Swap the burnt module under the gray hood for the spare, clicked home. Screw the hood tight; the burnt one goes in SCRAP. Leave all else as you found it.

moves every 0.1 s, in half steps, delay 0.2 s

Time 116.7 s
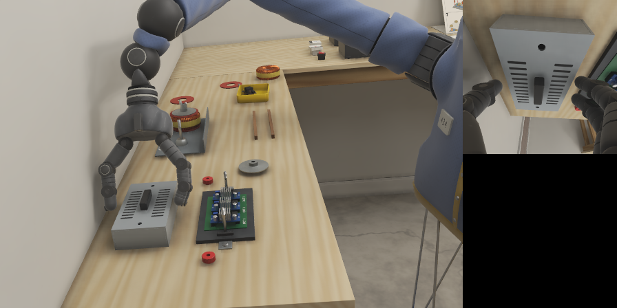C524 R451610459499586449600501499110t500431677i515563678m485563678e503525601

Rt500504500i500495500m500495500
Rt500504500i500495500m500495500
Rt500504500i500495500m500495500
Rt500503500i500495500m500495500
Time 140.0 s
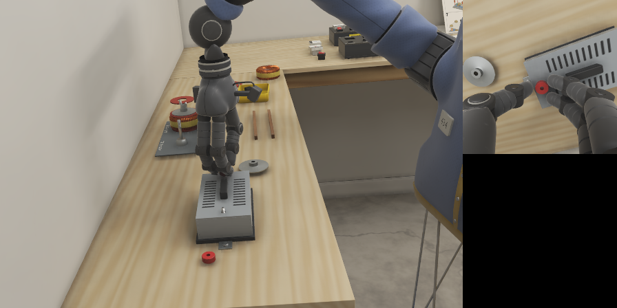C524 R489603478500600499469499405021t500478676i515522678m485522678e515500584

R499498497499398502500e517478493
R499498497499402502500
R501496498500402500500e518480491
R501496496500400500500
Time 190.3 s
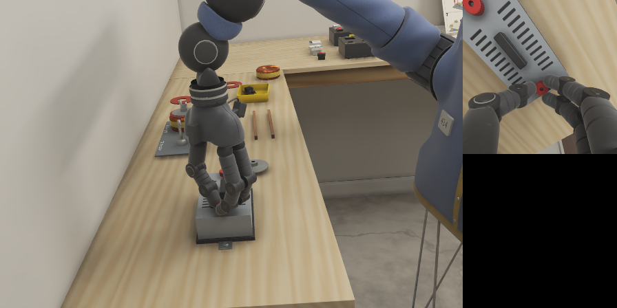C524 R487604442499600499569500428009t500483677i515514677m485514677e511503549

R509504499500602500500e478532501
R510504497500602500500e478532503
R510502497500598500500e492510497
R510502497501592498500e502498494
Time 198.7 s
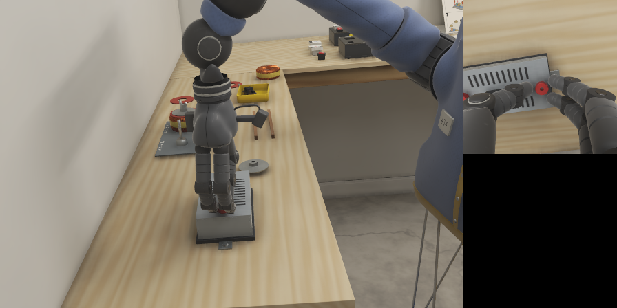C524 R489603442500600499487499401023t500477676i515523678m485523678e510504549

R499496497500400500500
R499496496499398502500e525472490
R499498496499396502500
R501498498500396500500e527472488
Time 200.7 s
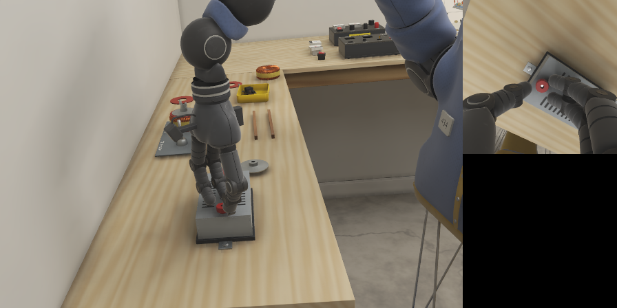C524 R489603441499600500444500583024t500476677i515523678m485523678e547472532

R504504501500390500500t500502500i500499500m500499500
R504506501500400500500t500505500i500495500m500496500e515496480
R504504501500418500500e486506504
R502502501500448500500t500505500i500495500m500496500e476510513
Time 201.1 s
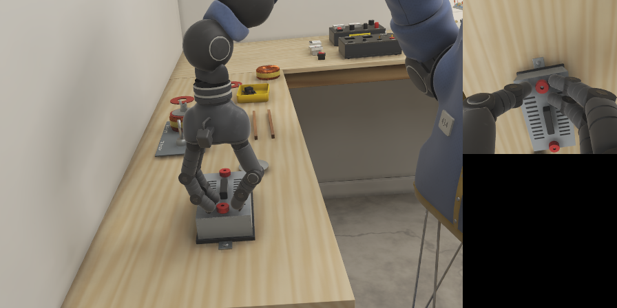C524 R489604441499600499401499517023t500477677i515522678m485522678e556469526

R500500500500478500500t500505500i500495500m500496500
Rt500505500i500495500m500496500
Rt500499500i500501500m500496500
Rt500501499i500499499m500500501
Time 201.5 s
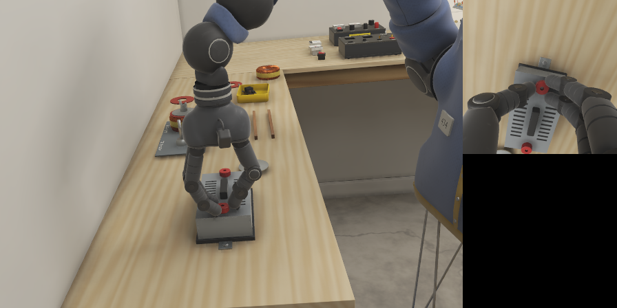C524 R489605442499600499401499485012t500483677i515517678m485518678e554469527

Rt500505498i500496498m500498499
Rt500508497i500494498m500496498
R505498498t500507498m500495498
Ri500494498
R503498497t500506498m500495498
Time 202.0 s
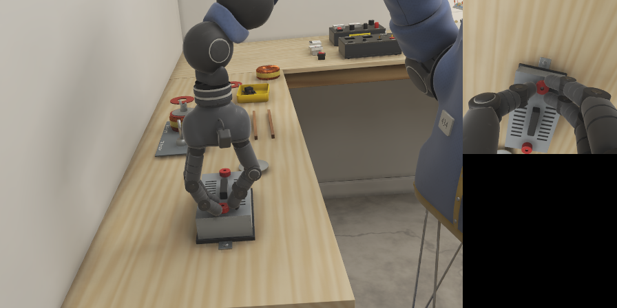C524 R489605442499600499401499485010t500484676i515516678m485517678e555469527

Rt500507497i500493498m500494498
Rt500508497i500492498m500493498
R503498497500508500500t500509496m500493497
R503498497500534500500i500492497e460516522
R504500495500564500500t500508497e441526536
R502500494500590500500
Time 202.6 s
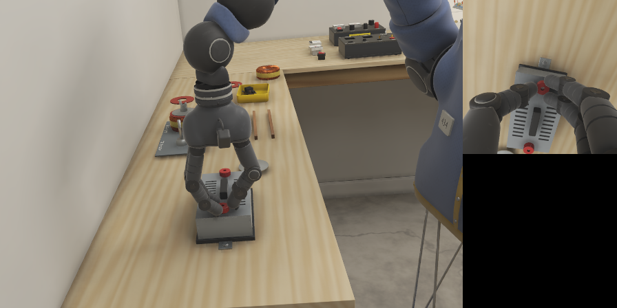C524 R489605442499600499401499490008t500485676i515516678m485517678e554469527

R502500494500604500500
R502500494500610500500
R501500496500612500500
R501500496500614500500
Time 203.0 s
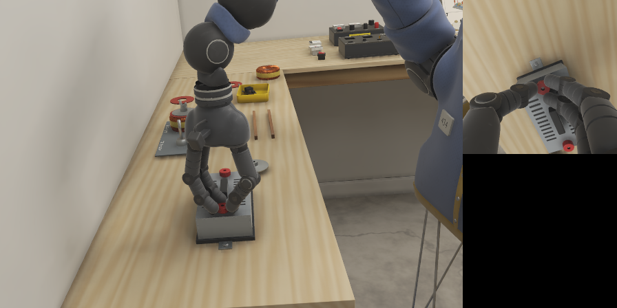C524 R489605441499600499415500553008t500486676i515516678m485516677e544474534

R501500496501614498500e452534515
R501502498501612498500
R501502498500612500500i500492497m500496499
R503502499500612500500
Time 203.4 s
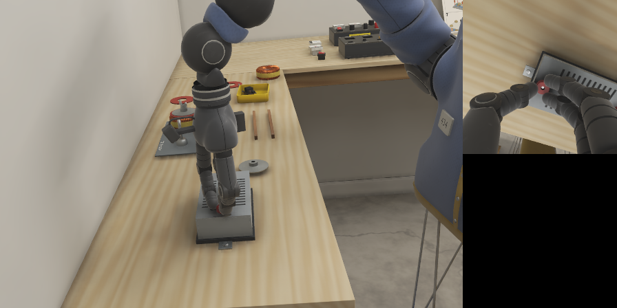C524 R488605440500600499480501598007t500486676i515516678m485515677e534480539

R502502501501610498500e461538509
R502502501503608499500
R504502501503606499500
R504502501501598498500
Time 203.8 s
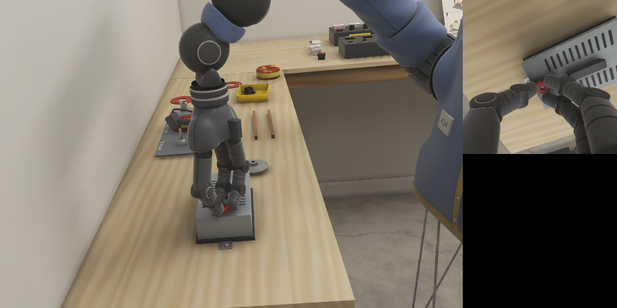C524 R487605441499600499556501583007t500485676i515515677m485514677e525487543

R506502500500592500500e473528505
R506502500502594501500t500510496m500498500e483518500
R506502500503600499500e478524501
R506504500501606498500
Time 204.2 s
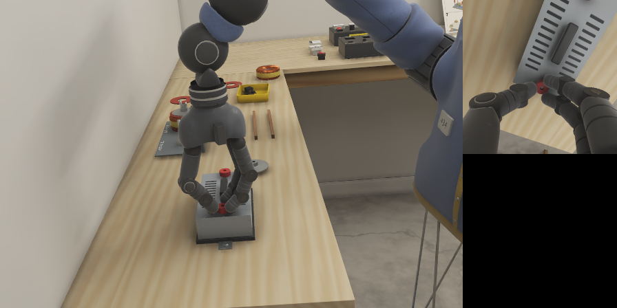C524 R487604441499600499596501527007t500484676i515514677m485513677e519493546

R506504502501606498500e467538510
R508502501501604498500
R509502499501604498500e473534505
R511504500501604498500e473534503
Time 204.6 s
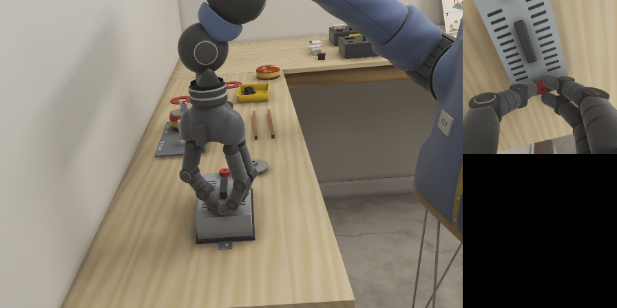C524 R487604442499600499589500454007t500484676i515514677m485513677e514499548

R511504500502602501500e475534504
R511504500500600500500e474536501
R511504498501600498500e476534502
R511504498501602498500e477534500
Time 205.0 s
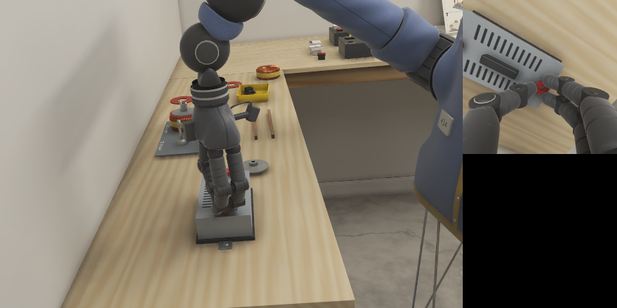C524 R488604442499600499534500406007t500484676i515514677m485513677e510504549

R510504495501598498500e482528498
R510504495501592498500e490516499
R510504495501586498500t500506498i500497499m500498500e499502497
R510502495500580500500t500501500i500499500m500499500e499500496
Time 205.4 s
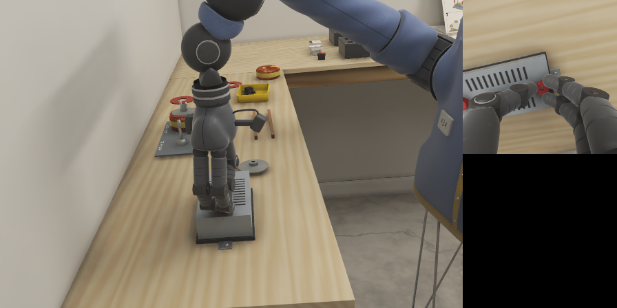C524 R488604442499600499464499407007t500485676i515514677m485514677e506509550

R508500494500552500500t500498500i500501500m500501500e495508496
R506496496500496500500t500497500i500502500m500502500e499502497
R503494497501446498500t500496500i500504500m500502500e507490498
R503492499500416500500t500494500i500506500m500505500
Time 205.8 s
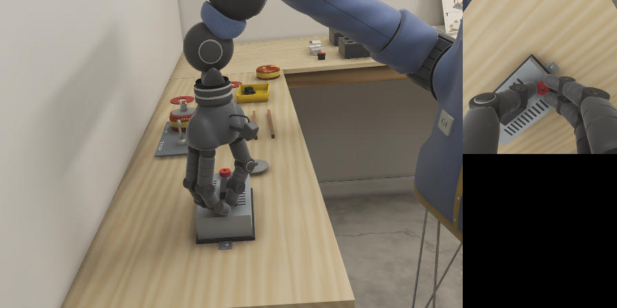C524 R489604442499600499427499432010t500484676i515515677m485517678e506509550

R503492499500402500500m500506500
R500494500500398500500t500496500i500504500m500505500e520474497
R498496499500400500500m500502500
R498496499500400500500
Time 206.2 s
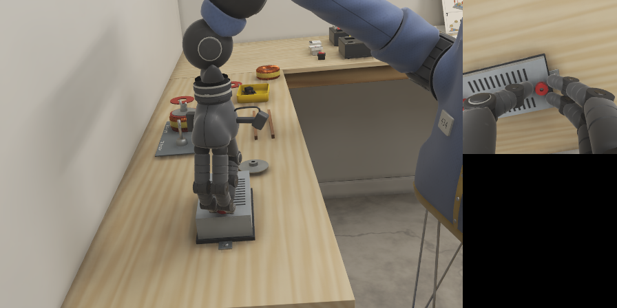C524 R489603442500600499479499402021t500478676i515521677m485522678e509505549

R498498499500398500500e520474492
R499498497500396500500
R499496496499396502500e527470490
R499498496499396502500
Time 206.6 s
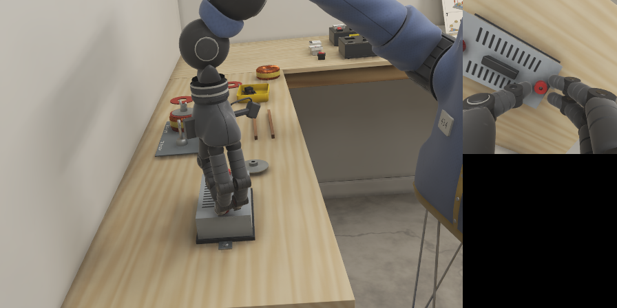C524 R488603442500600500550500414024t500476676i515522678m485523678e514499548

R501498496500396500500e527470488
R499496496500396500500
R501496496500396500500
R502498494499396502500e532472486
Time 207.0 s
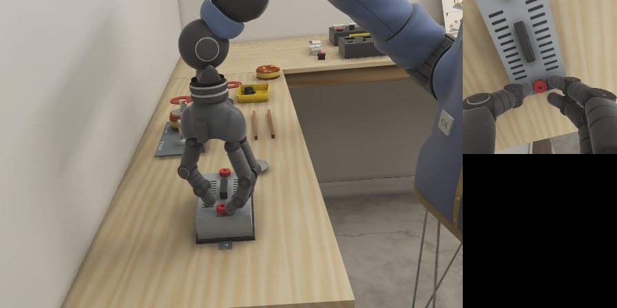C524 R488603442500600500596500473024t500476676i515522678m485523678e520493546

R504498495499396502500
R503496497500394500500
R503496497500390500500e536470483
R504498495498390499500
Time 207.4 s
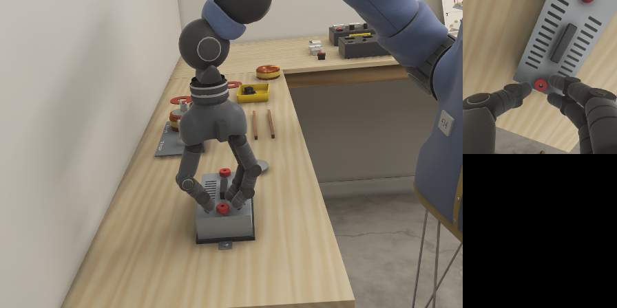C524 R488603441499600500588501547024t500476676i515522678m485523678e527486542

R506496496499390502500e539470480
R505498498499390502500
R504496499500388500500e543472475
R504498499500390500500
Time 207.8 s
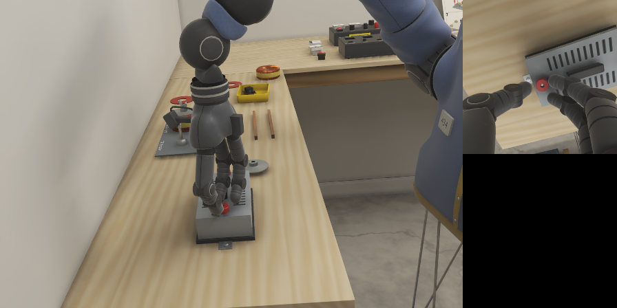C524 R488603440499600500528500596024t500476676i515522678m485523678e535479539

R504496499500390500500
R506498500500388500500
R504500501500390500500e542480472
R504504501500390500500
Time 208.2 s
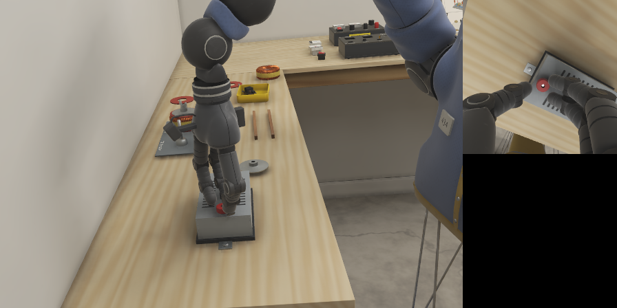C524 R489603440499600500450500587024t500476676i515522678m485523678e545473533

R504504501499390502500
R504506501500396500500t500504500i500496500m500495500
R504504501500410500500e497502497
R502502501500432500500t500504500e473510516
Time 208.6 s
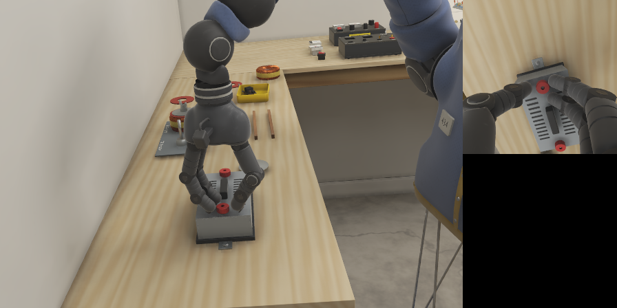C524 R489604441499600500403499525024t500476676i515522678m485523678e554469527

R499500502498464499500t500504500i500496500m500501500
Rt500504500i500496500m500501500
Rt500504500
Rt500504500i500501500
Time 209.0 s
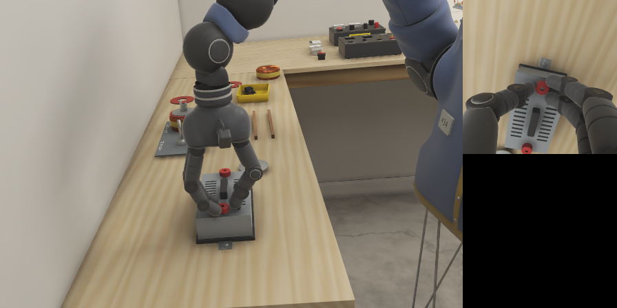C524 R489605442500600499401500485014t500482676i515517678m485519678e553469528

Rt500502499i500499499m500498499
R503498499502502501500t500503498i500498499m500497499
R501498498500524500500
R501498496500552500500i500497499m500496499e452522528
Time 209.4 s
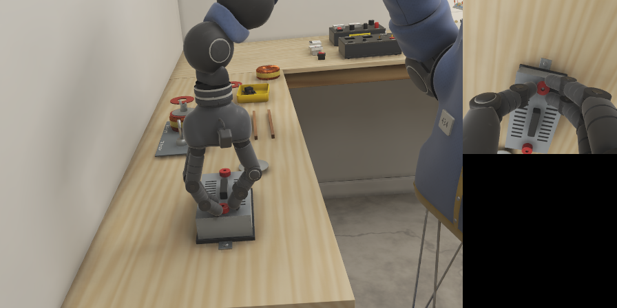C524 R489605441500600499401500485011t500484676i515517677m485519678e553469528

R501500496500580500500t500504499i500496499m500496499
R501500496500600500500t500505499m500495499
R504500495500610500500t500503499i500499500m500497499
R503500497500612500500
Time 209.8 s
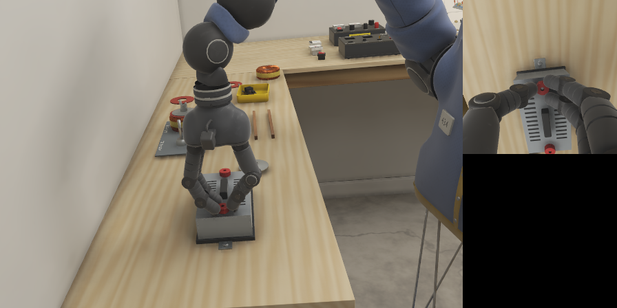C524 R489605441499600499404500527008t500485676i515514677m485518677e546472533

R501502496501610498500i500498500
R501502496501612498500
R503502499503610499500
R503502499503610499500
